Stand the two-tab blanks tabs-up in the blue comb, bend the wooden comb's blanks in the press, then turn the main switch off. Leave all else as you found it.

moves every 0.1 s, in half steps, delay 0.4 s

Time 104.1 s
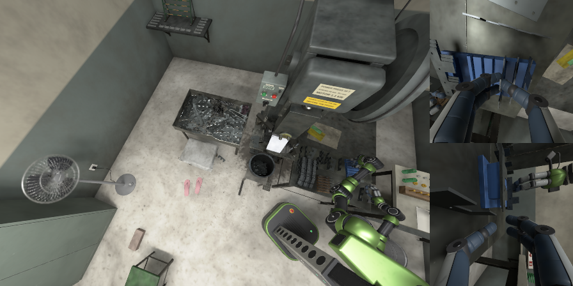C570 R805856260493526596498403526016t500483645i512516646m488516647e751827146 L787852309512598484519513597000t500505644i512493646m488493646e709805247

hold
hold
hold
Lt500486493i500513494m500513494
L500502500t500499500i500501500m500501500
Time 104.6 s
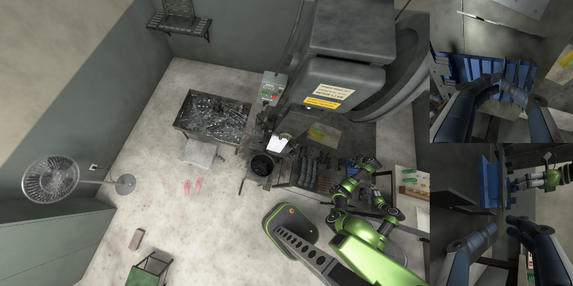C570 R805856260493526596498403526016t500483645i512516646m488516646e751827146 L787854309512598484519513597000t500506645i512493646m488493646e709805246

Lt500501500i500499500m500499500
L498500498t500503500i500498500m500498500
L498488498t500504500i500497499m500497499
L496472494t500507500i500496499m500496499
L487460479504500502500t500508501i500496500m500496500
L473456460506500504500t500505501i500498501m500498501
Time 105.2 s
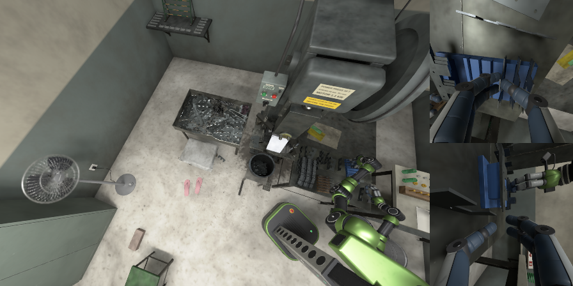C570 R805856260493526596498403526016t500483645i512516646m488516646e751827146 L787854309512598485519513597000t500506645i512491647m488491647e709805246

L455462433511500509500
L438468413513498511500
L431474399515498513500
L427476396517498515500
L431484397515500515500
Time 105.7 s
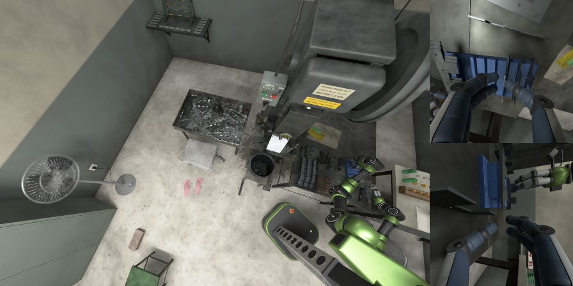C570 R805856260493526596498403526016t500483645i512516646m488516646e751827146 L785850306512598486519512597011t500514645i512487646m488486646e708807244

L441492403513500513500
L456504417
L473512434
L485512457
hold
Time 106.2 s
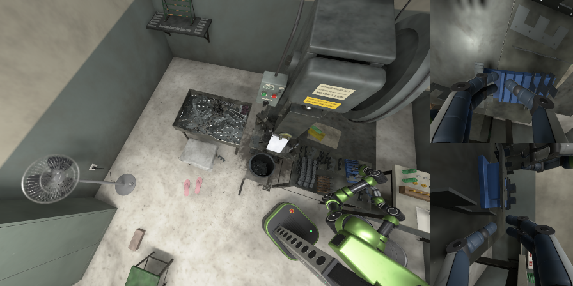C570 R805856260493526596498403526016t500483645i512516646m488516647e751827146 L773844288504600497518502598011t500515646i512487647m488487647e699820230

hold
hold
hold
hold
hold
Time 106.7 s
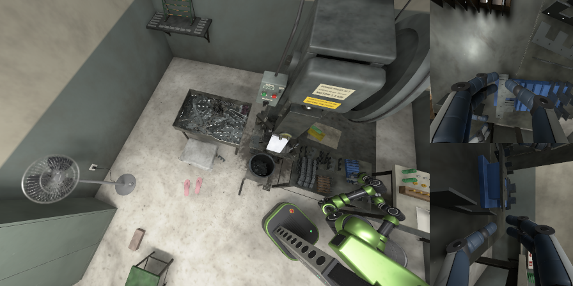C570 R805856260493526596498403526016t500483645i512516646m488516646e751827146 L767846276500600500518499598011t500515646i512487647m488487647e693825223

R497500514498498500500 L502518496
R496502528 L506536494
R495500536 L506544494
R495500536 L504538496
R496500532 L500526498
R496498528 L500514498
R497500518 L508504497
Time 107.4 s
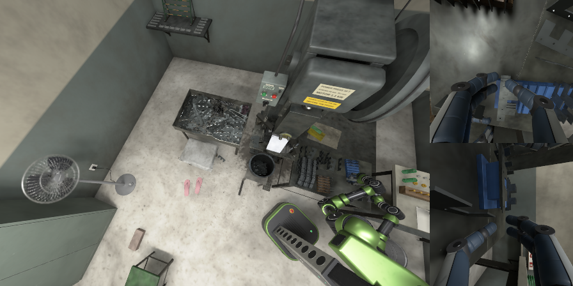C570 R805856262492526596498404526016t500483645i512516646m488516647e752827148 L767849275500600500518500598011t500515646i512487647m488487647e692825222

R497498510 L518500495
L529500494
L533500492
L533500492
L530500494
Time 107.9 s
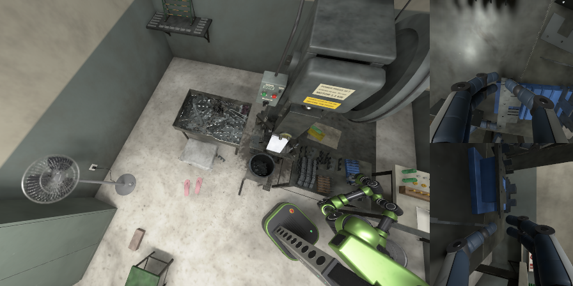C570 R805857268492527596498404526016t500483645i512516646m488516647e753824152 L768854275500600500518500598011t500515646i512487647m488487647e691825221

L520500495
L510496497
L498482498
L490466501
L488464501
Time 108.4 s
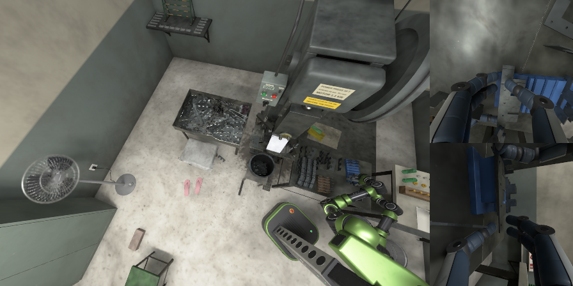C570 R804857268492527596498404527016t500483645i512516646m488516646e754824152 L775854274500600500518500598011t500514645i512487647m488487647e696823222

L490472501
hold
hold
hold
hold
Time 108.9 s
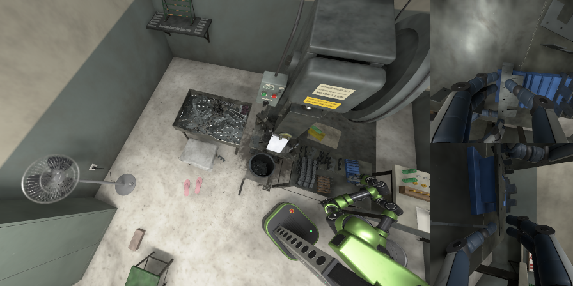C570 R804857268492527596498404527016t500483645i512516646m488516646e754824152 L774849274500600500518500598011t500515646i512487647m488487647e697823223

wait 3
R500498500t500505500i500496500m500495500 L498486504490502497500t500504500i500495500m500495500
R500498502500498500500 L497476510480504495500
Rt500505500m500495500 L495464516473506490500t500504500
Rt500505500i500496500m500495500 L495460520467508490500
Rt500505500i500496500m500495500 L495456520463508487500
Rt500505500i500496500m500495500 L495456520463508487500
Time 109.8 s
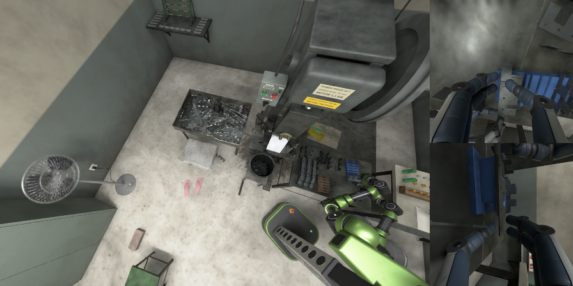C570 R804857268492527596498404527014t500484645i512515646m488515647e754824152 L774848274500600499518501598012t500515646i512486647m488486647e697822223

Rt500501500i500496500m500495500 L495456520461508487500
R498496498502500500500t500499500i500496501m500500499 L495456520461508487500
R498492498512500501500i500498500 L495454520461508487500
R498484498524500502500t500513494i500494497m500491496 L495456520461508487500
R498472498534500502500t500524487i500487492m500482492 L493456520463508487500
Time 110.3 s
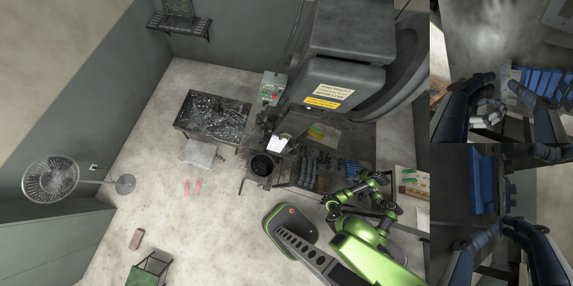C570 R805857269491527596498404527001t500491646i512509646m488508647e754824153 L774841277507597477523521595021t500519646i512482647m488482647e699819231

R498458498540500503500t500530482i500481489m500477489 L493458520463508487500
R494436500542496497500t500527483i500480489m500477488 L491462517463508487500
R488416501543494489500t500525484m500476487 L489464517461508487500
R482398503541490481500 L487466517461508487500
R478390504540488475500 L485468517461508487500
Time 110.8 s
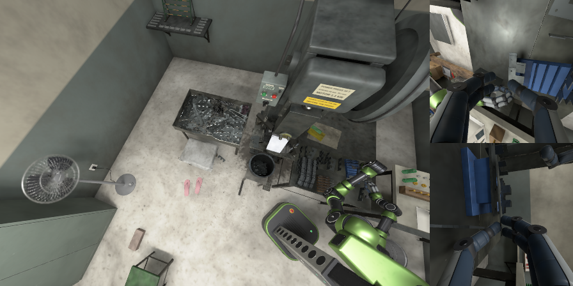C570 R804854269491517598498401517000t500493645i512507646m488506646e753825151 L773832280513586451531543585021t500519646i512482647m488482647e701813242

R474394504538486473500 L483470515461508487500
R471404506538484471500 L483472513461508487500
R467420508538484471500 L485472513461508485500
R465436510538484471500 L485472513463508487500
R463448509538486471500 L485472515463508487500
